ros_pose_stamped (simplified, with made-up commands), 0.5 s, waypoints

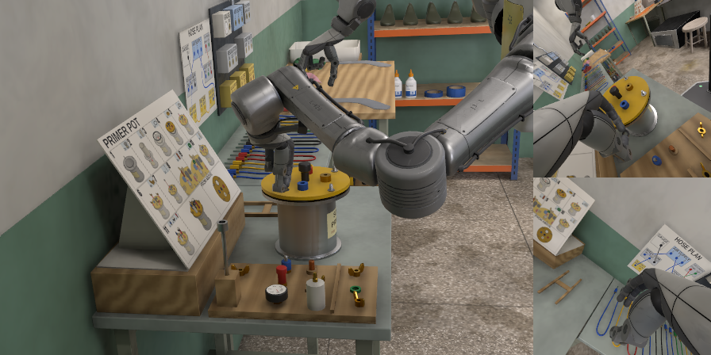R 563 -371 302, 0 0 -100, 100 1 0, 44, tips 14 20 134, 26 81 135, 7 81 136, -11 44 71. L 584 185 199, 0 0 -100, 8 100 0, 0, tips 18 -39 123, 19 -63 124, 7 -47 73, -11 -45 64. Base. Camera 365 1463 687, 18 -92 -34, -98 -17 -6
right_pose: {position: {x: 0.5627, y: -0.3713, z: 0.3022}, orientation: {x: 0.702, y: 0.712, z: 0.001, w: 0.002}}
right_gripper: {position: 0.0445}
right_thumb: {thumb_x: 0.0136, thumb_y: 0.0204, thumb_z: 0.1341}
right_index: {index_x: 0.0257, index_y: 0.0811, index_z: 0.1352}
right_middle: {middle_x: 0.0066, middle_y: 0.0811, middle_z: 0.1356}
right_ring: {ring_x: -0.0108, ring_y: 0.0438, ring_z: 0.0709}
left_pose: {position: {x: 0.5844, y: 0.1846, z: 0.1993}, orientation: {x: 0.038, y: 0.999, z: 0.002, w: 0.000}}
left_gripper: {position: 0.0000}
left_thumb: {thumb_x: 0.0177, thumb_y: -0.0386, thumb_z: 0.1226}
left_index: {index_x: 0.0192, index_y: -0.0626, index_z: 0.1237}
left_middle: {middle_x: 0.0071, middle_y: -0.0471, middle_z: 0.0728}
left_ring: {ring_x: -0.0106, ring_y: -0.0449, ring_z: 0.0642}
base: {forward: 0.0000, left: 0.0000, turn_left: 0.000}

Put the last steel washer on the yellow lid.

right_pose: {position: {x: 0.5626, y: -0.3710, z: 0.3023}, orientation: {x: 0.702, y: 0.712, z: 0.001, w: 0.002}}
right_thumb: {thumb_x: 0.0138, thumb_y: 0.0206, thumb_z: 0.1341}
right_index: {index_x: 0.0256, index_y: 0.0814, index_z: 0.1351}
right_middle: {middle_x: 0.0066, middle_y: 0.0812, middle_z: 0.1356}
right_ring: {ring_x: -0.0108, ring_y: 0.0437, ring_z: 0.0706}
left_pose: {position: {x: 0.6140, y: 0.1254, z: 0.2148}, orientation: {x: 0.037, y: 0.999, z: 0.001, w: -0.003}}
left_gripper: {position: 0.0008}
left_thumb: {thumb_x: 0.0176, thumb_y: -0.0434, thumb_z: 0.1206}
left_index: {index_x: 0.0197, index_y: -0.0593, index_z: 0.1221}
left_middle: {middle_x: 0.0071, middle_y: -0.0474, middle_z: 0.0725}
left_ring: {ring_x: -0.0107, ring_y: -0.0452, ring_z: 0.0635}
base: {forward: 0.0000, left: 0.0001, turn_left: -0.001}
